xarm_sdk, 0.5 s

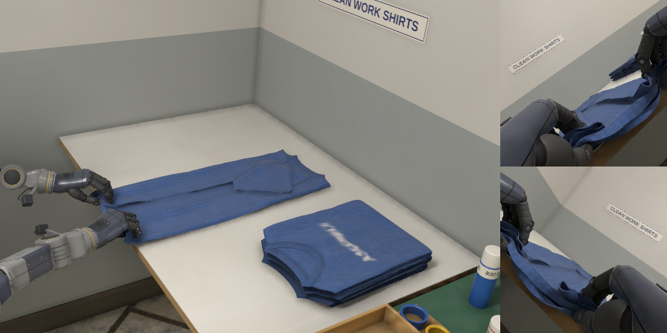R 479 -101 810, 62 25 -74, 69 28 67, 1, tips 16 51 123, 22 66 125, 5 67 125, -12 58 121, -27 62 109. L 482 63 810, 62 -25 -74, -69 28 -67, 1, tips 16 -50 122, 21 -66 126, 4 -65 124, -13 -59 121, -28 -62 110. Base. Camera 30 -1284 1692, 50 73 -47, 84 -53 7
right.set_servo_cartesian([479.3, -101.0, 809.7, 138.1, 0.2, 112.1])
right.set_gripper_position(9)
right.move_thumb(16.0, 50.5, 123.1)
right.move_index(22.2, 66.4, 125.4)
right.move_middle(4.6, 66.6, 125.5)
right.move_ring(-12.1, 58.1, 120.6)
right.move_little(-27.1, 61.5, 108.9)
left.set_servo_cartesian([482.1, 63.0, 810.3, -138.0, -0.1, -112.0])
left.set_gripper_position(7)
left.move_thumb(16.2, -49.7, 122.1)
left.move_index(21.4, -66.2, 125.6)
left.move_middle(4.5, -64.9, 124.5)
left.move_ring(-12.6, -58.9, 120.7)
left.move_little(-27.8, -62.4, 109.6)
base.move(0.0, 0.0, 0.0)

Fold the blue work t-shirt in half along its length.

right.set_servo_cartesian([479.6, -101.0, 817.6, 138.1, 0.2, 112.1])
right.set_gripper_position(0)
right.move_thumb(20.3, 83.1, 103.2)
right.move_index(20.3, 43.6, 117.7)
right.move_middle(4.8, 54.0, 120.8)
right.move_ring(-11.8, 56.0, 119.9)
right.move_little(-27.1, 61.6, 108.9)
left.set_servo_cartesian([481.4, 62.7, 818.2, -138.0, -0.1, -112.0])
left.set_gripper_position(0)
left.move_thumb(20.6, -79.8, 103.2)
left.move_index(20.2, -43.5, 117.6)
left.move_middle(4.6, -56.4, 121.9)
left.move_ring(-12.3, -56.7, 119.8)
left.move_little(-27.9, -62.5, 109.5)
